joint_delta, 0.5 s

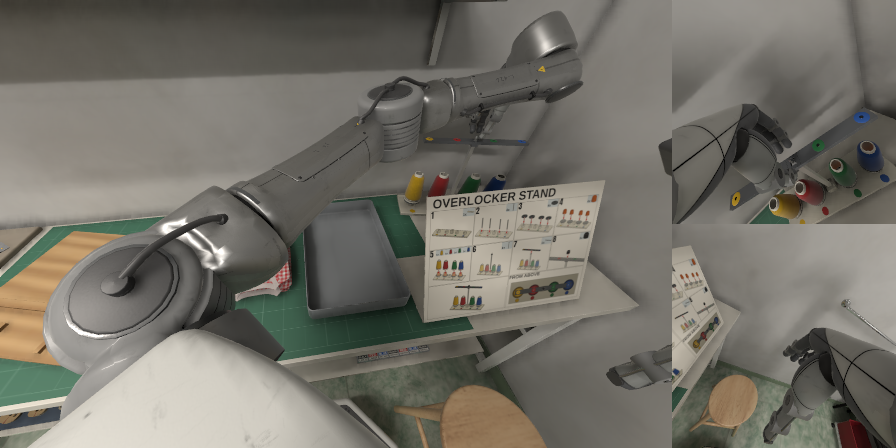R joints 134 60 -93 134 -68 102 -32, 350 -163 321, 0 0 -100, 54 -84 0, 104, tips 9 -10 133, 25 112 135, 7 113 135, -11 113 131. L joints 96 23 -68 43 55 -87 72, 878 130 288, 1 0 -100, -83 -56 -1, 32, tips 15 -27 134, 26 -74 135, 7 -75 136, -11 -44 71. Torso joints 645. Base. Camera 120 50 547, 56 45 -70, 62 -78 0

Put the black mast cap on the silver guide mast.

Rt500500500i500500500m500500500r500500500 L466553538736478395609498t500499500i500500500m500501499r500501499 B500500500
